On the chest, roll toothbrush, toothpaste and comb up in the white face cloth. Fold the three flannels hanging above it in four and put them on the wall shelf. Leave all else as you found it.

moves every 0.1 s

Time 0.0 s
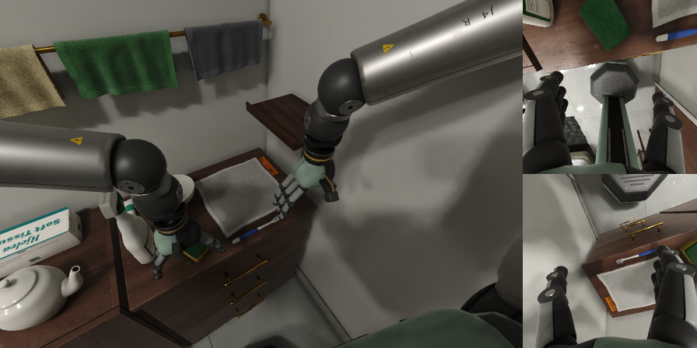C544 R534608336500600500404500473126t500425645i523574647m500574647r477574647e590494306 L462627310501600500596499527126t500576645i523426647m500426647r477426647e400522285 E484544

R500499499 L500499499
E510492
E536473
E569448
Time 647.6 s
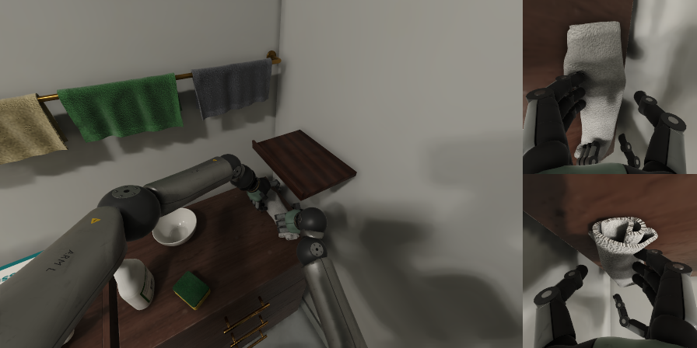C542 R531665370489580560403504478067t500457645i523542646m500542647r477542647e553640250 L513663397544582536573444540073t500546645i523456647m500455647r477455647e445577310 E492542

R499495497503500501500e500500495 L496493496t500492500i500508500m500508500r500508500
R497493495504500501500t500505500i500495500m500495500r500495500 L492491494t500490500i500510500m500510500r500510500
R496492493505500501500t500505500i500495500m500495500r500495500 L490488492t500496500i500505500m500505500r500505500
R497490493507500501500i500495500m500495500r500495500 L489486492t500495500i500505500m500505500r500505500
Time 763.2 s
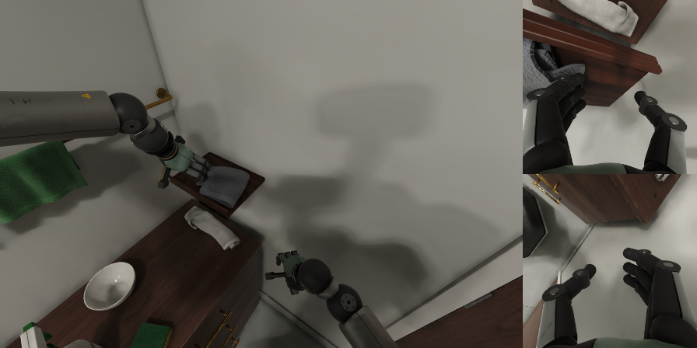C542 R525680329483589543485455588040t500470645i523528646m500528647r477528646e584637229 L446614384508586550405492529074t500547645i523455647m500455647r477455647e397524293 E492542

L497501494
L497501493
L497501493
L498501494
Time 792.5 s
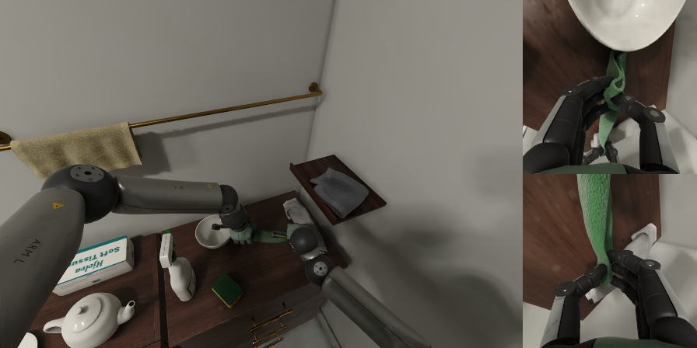C542 R535679360504582557505443582004t500488643i523505645m500509647r477505645e588636256 L490679363510594531506468595003t500512643i523497645m500490648r477498645e430566311 E492542

R501509485496499502500 L501509485497500501500
R501509485496499502500 L500509486497500501500
R501509485496499502500 L500508485497500501500
R500508485497499502500 L500508485498500501500
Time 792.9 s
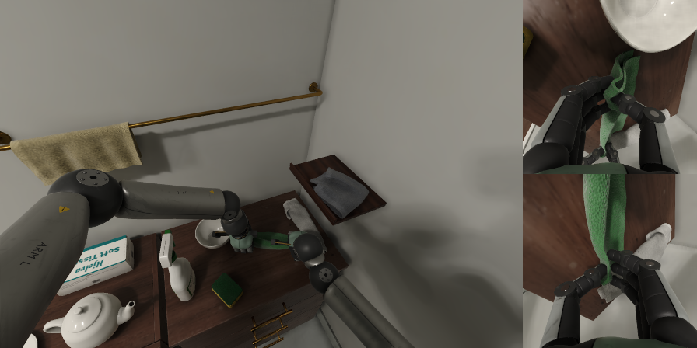C542 R535684354500586552506448586004t500488643i523505645m500509647r477505645e584638248 L490683357509596526506473596003t500512643i523497645m500490648r477498645e430568311 E492542

R501508486497499501500 L501509486498499501500
R501509486496499501500 L501510485
R501510486496499502500 L501509486499500501500
R501509487497499502500 L501508487
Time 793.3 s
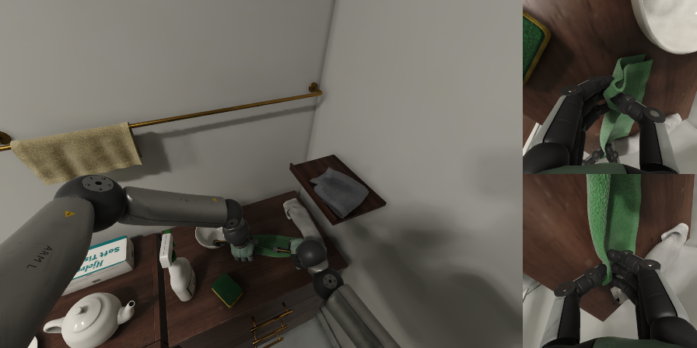C542 R536688348497588547505453588004t500488644i523505645m500509647r477505645e580639241 L491688351507597524506475597003t500512643i523497645m500490648r477498645e431571310 E492542

R501506489497499501500 L502506489
R501504492498500501500 L501505492
R501503496 L500502496
hold
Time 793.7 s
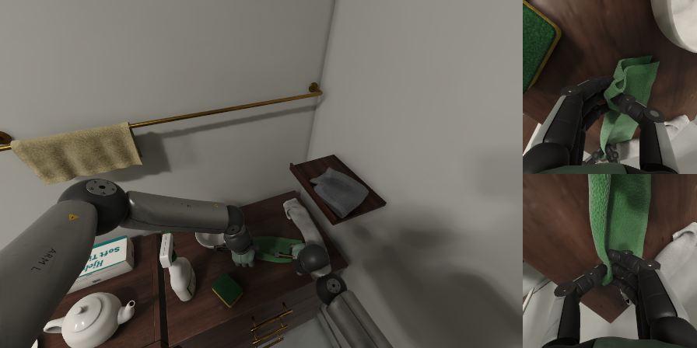C542 R536690345496590544506456590004t500488644i523505645m500509647r477505645e578640237 L491690347507597524506476597003t500512643i523497645m500490648r477498645e431573310 E492542

hold
hold
R499499497 L500500498
R500500495 L500502495
R501502493499500500500 L501503492501500500500
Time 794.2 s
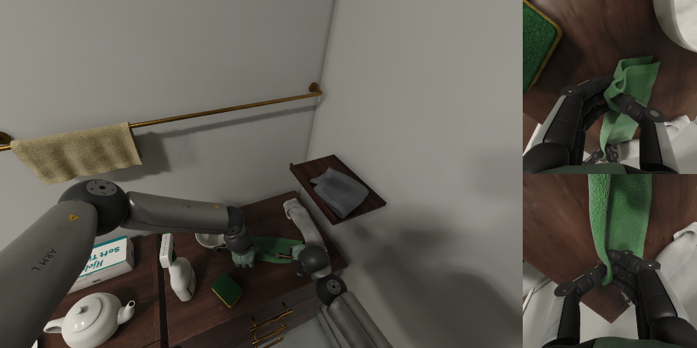C542 R536691344496590544506456590004t500488644i523505645m500509647r477505645e578639236 L491691347507597524506476597003t500512643i523497645m500490648r477498645e431573310 E492542

R501503492 L501504491502500500500
R501503491 L501505491502500500500
R501503491 L501505490502500500500
R501503491 L502505490e504502500
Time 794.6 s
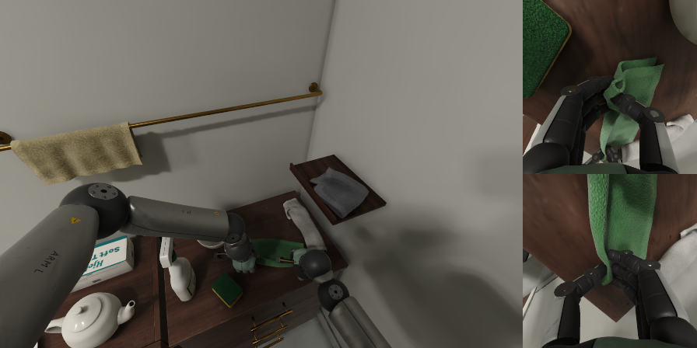C542 R537692341496590543506457590004t500488644i523505645m500509647r477505645e579639234 L492693344507596526506473596003t500512643i523497645m500490648r477498645e431575309 E492542

R501503491499500500500 L501504491501500500500
R501503492 L501503494502500500500
R500501495 L500503495
hold
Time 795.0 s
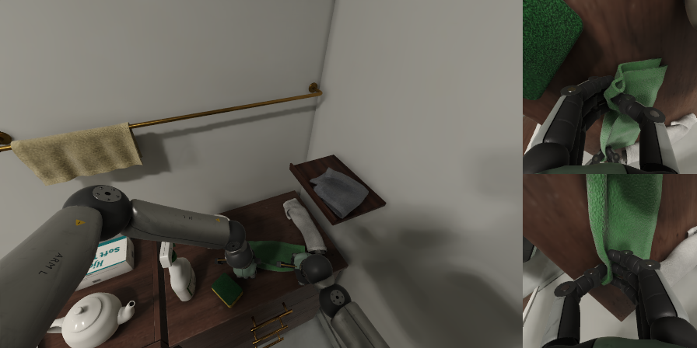C542 R538694338496590543506458590004t500488644i523505645m500509647r477505645e580639232 L493695341507596529506471596003t500512643i523497645m500490648r477498645e432576309 E492542

hold
R500500499
hold
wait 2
Rt500505498i500501500m500495498r500500499 Lt500496498i500499500m500507497r500499500
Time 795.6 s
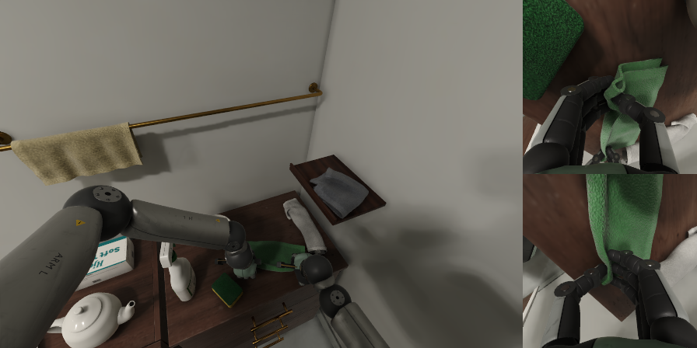C542 R538694338496590543506458590004t500488644i523505645m500509647r477505645e580639231 L493695341507596529506471596003t500512643i523497645m500490648r477498645e432576309 E492542

Rt500499500i500507501m500502499r500507501 Lt500502500i500492501m500499498r500492501
Rt500491501i500514501m500510500r500514502 Lt500509502i500484502m500491499r500484502
Rt500489501i500515501m500512500r500516502 Lt500512501i500483501m500488499r500483501
Rt500489501m500511500 Lt500511502i500488501m500489500
